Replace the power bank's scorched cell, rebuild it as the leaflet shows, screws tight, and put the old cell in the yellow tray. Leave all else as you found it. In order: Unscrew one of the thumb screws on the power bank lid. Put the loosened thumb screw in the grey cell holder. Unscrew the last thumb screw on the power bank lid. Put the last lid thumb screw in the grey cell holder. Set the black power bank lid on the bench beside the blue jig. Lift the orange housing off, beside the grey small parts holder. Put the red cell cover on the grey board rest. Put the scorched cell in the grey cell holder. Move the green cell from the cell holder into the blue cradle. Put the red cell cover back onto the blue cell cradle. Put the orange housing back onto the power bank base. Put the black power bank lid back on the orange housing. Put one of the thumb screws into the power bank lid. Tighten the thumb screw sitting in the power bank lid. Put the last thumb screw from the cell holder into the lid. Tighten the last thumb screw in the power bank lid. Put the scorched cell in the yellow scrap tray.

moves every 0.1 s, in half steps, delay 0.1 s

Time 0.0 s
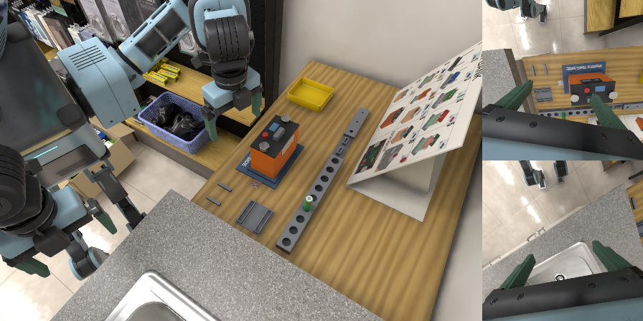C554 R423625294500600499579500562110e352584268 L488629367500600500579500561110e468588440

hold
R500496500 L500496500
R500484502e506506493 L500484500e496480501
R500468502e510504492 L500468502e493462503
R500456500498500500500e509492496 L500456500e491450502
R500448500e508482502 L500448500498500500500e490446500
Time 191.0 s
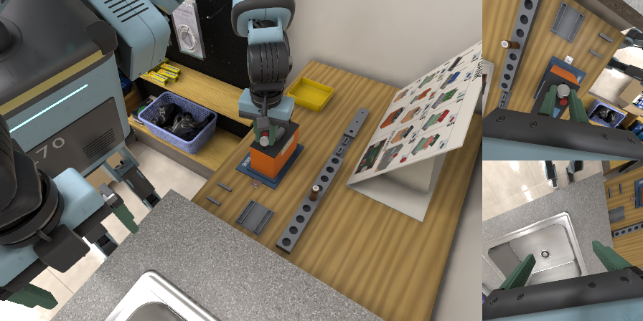C554 R448594279500600499564500577110e381561247 L505643367498600498406499534023e493548434

L500518500
L500514500
L500508500498500498500
hold
hold
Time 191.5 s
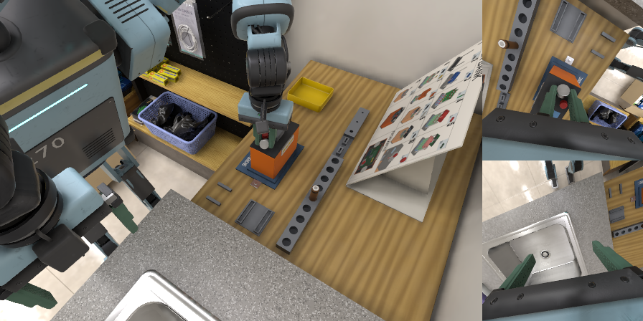C554 R448594279500600499564500577110e381561247 L505646367499600497406500534023e494548432

L502502500500500502500
L502498500
hold
L502498500
L502502500
L500504500
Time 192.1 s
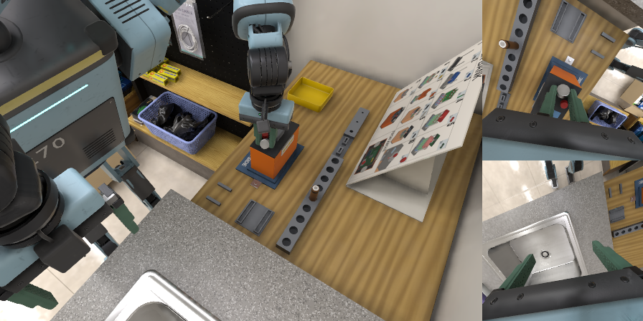C554 R448594279500600499564500577110e381561247 L505645367499600497406500534023e494548433

L500506500
L500508500
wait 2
L500502502
L500498502
L498498502
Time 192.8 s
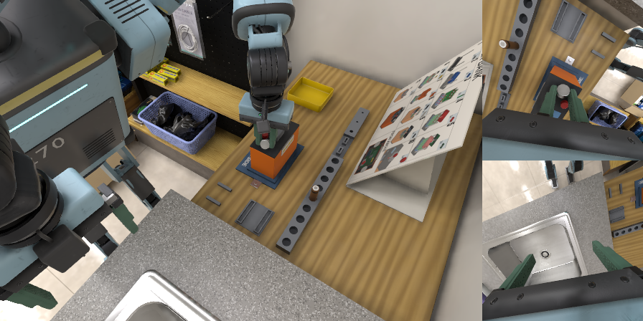C554 R448594279500600499564500577110e381561247 L505646367499600497406500534023e494549433

L498498502
L500502502
L500506500
L500506500
L500508500
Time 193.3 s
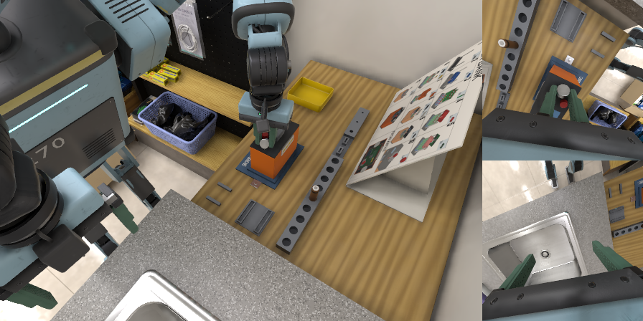C554 R448594279500600499564500577110e381561247 L505646368499600497406500534023e494549433

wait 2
L500502498
L500498498
L500498496
hold
L498502498
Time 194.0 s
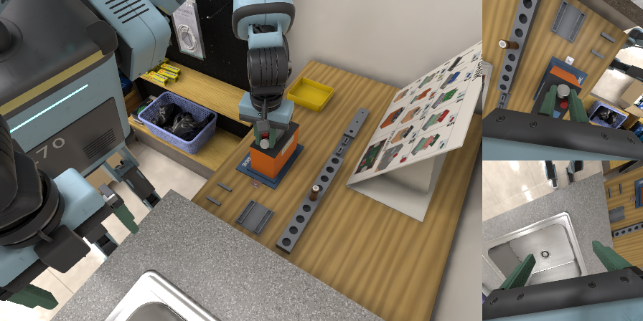C554 R448594279500600499564500577110e381561247 L505645367499600497406500534023e494548433

L500506500
L500506500
L500508500
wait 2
L500502502
L500498502
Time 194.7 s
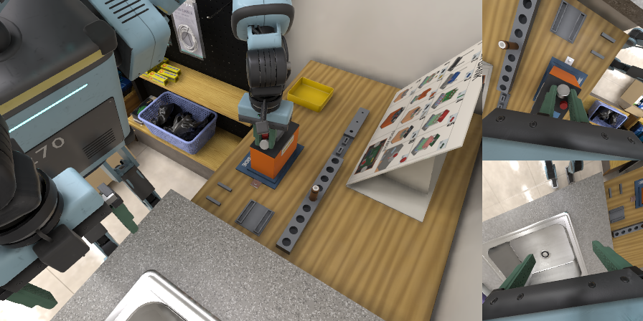C554 R448594279500600499564500577110e381561247 L505646367499600497406500534023e494548432

hold
hold
L498502502
L500506502
L500506500
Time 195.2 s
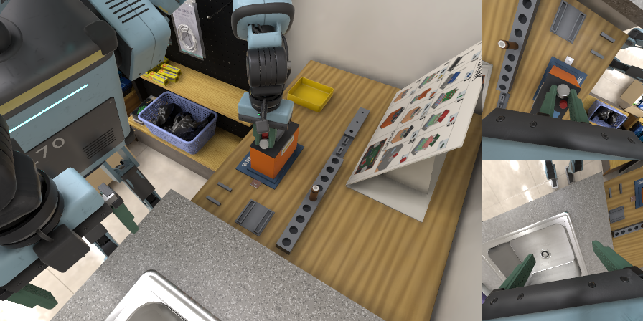C554 R448594279500600499564500577110e381561247 L505646367499600497406500534023e494548433

L500508500
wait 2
L502490500
L502474500
L502476500
hold
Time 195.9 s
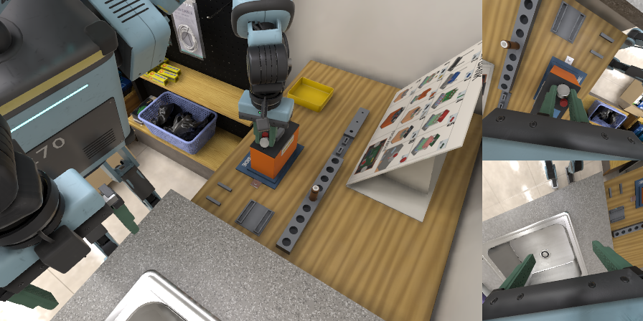C554 R448594279500600499564500577110e381561247 L505642367499600497406500534023e493547434

hold
hold
hold
hold
L515492496498504502500
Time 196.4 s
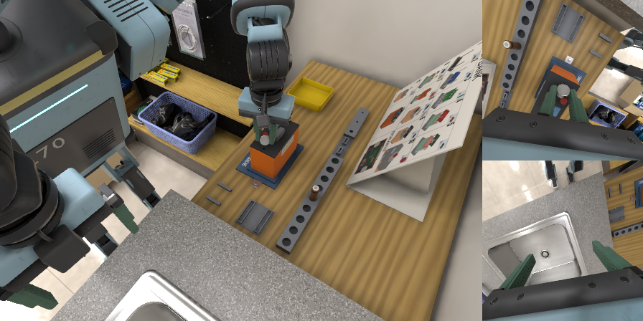C554 R448594279500600499564500577110e381561247 L505642368499600497406500534023e493547434

L536486488493508505500
L561494481489510507500
L581510477489512507500
L589524474487512507500
L589538474487512505500
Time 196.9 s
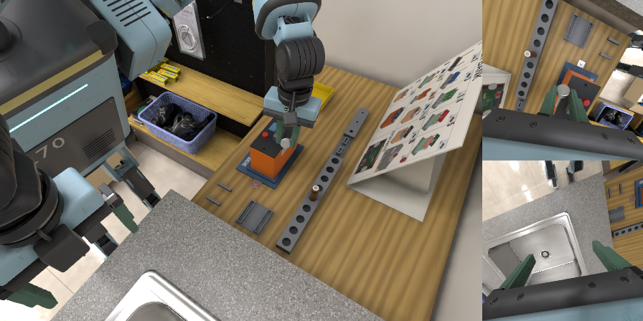C554 R448594279500600499564500577110e381561247 L520642363493599490409497542023e497553434

L585552475487512505500
L577562478485512504500
L563570481485512504500
L546572485487510505500
L529558489488510503500
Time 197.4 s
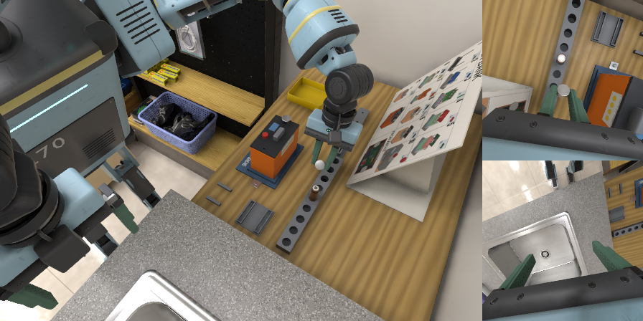C554 R448594279500600499564500577110e381561247 L540658357485597480415498552023e506569425

L515540494490508503500
L504520496494504501500
hold
hold
hold
L500508500
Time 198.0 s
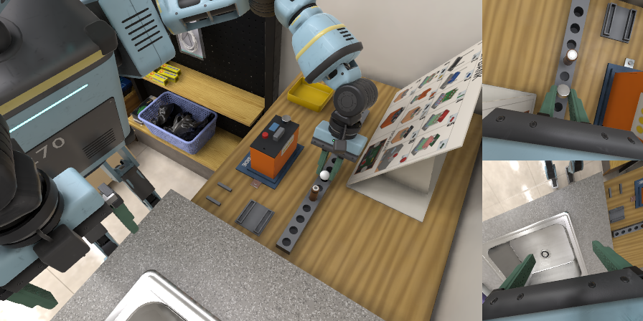C554 R448594279500600499564500577110e381561247 L543665356482595474417500556023e508578423

L502514500
L502514500
L500510500
L500508500502500498500
L500506502504500496500
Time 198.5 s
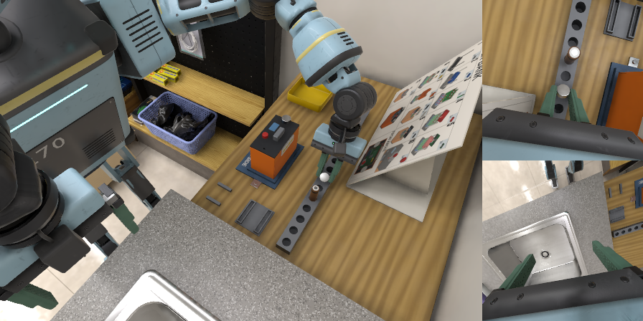C554 R448594279500600499564500577110e381561247 L543668356483595474417500556023e508579422

L500504502507500495500
L502504502511500493500
L502506504513500493500
L503506506515498492500
L503508506517498490500
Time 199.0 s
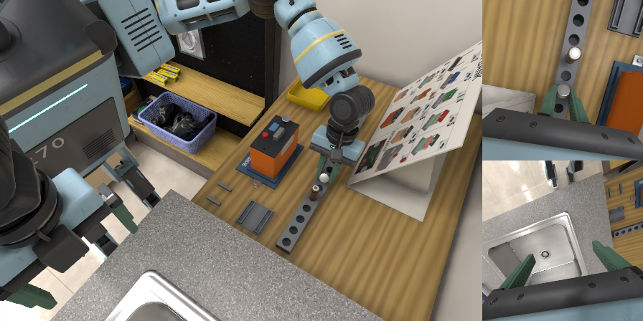C554 R448594279500600499564500577110e381561247 L543668356488598482417500556023e508576418

L503508506517500488500
L503510506517500488500
L503510508517500490500e500494478
L503510508515500492500e502502486
L503510506511500495500e501504490
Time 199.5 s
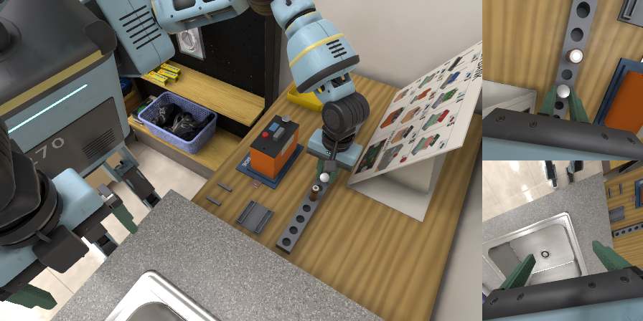C554 R448594279500600499564500577110e381561247 L543669356497600495417500555023e507572413

L503510506506500497500e501504494
hold
hold
hold
L502508504502500500507
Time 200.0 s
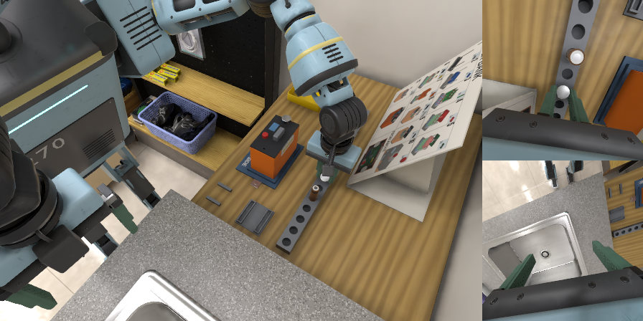C554 R448594279500600499564500577110e381561247 L544669357500600499417500556023e507573411

L502506504
L502506504502500500510
hold
hold
hold
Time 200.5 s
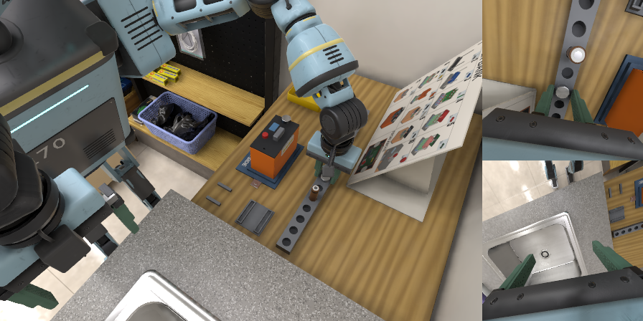C554 R448594279500600499564500577110e381561247 L544670357500600500417500556033e508573411

hold
L498500498
hold
L498500498
hold
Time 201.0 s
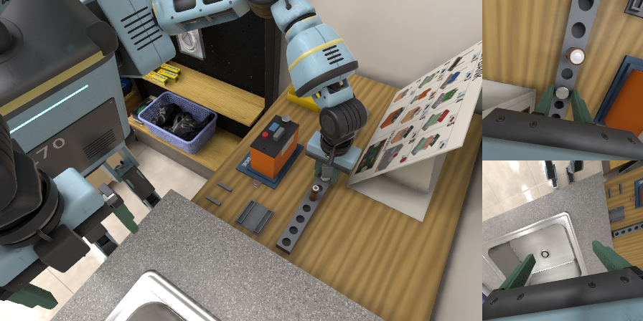C554 R448594279500600499564500577110e381561247 L544670357500600500417500556033e508573411

hold
hold
hold
L500500500500498500479
hold
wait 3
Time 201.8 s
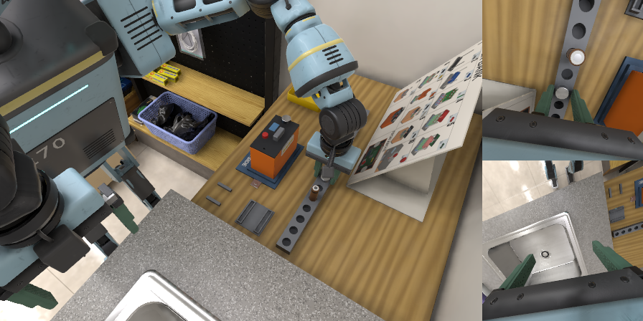C554 R448594279500600499564500577110e381561247 L543670357500600500416500555031e508573411

L500502500
hold
hold
hold
L500484500e501498512
L498464500e499496524
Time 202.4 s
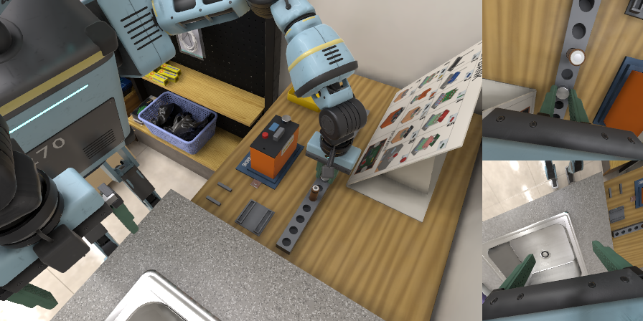C554 R448594279500600499564500577110e381561247 L543669357500600500416500555023e508573411

L494444501498498500500
L483434504500494500500
L467424508500490502500
L451420511500488502500
L436428515500488500500
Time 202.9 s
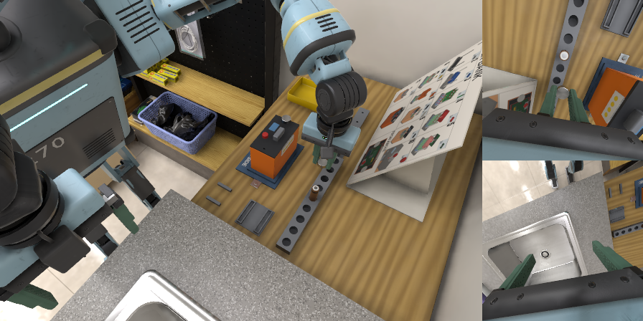C554 R448594279500600499564500577110e381561247 L537650358500600499413500549023e504563421

L424440518502488500500
L413456520502488502500
L407470522500488502500
L411486520500488502500
L419498519502488502500
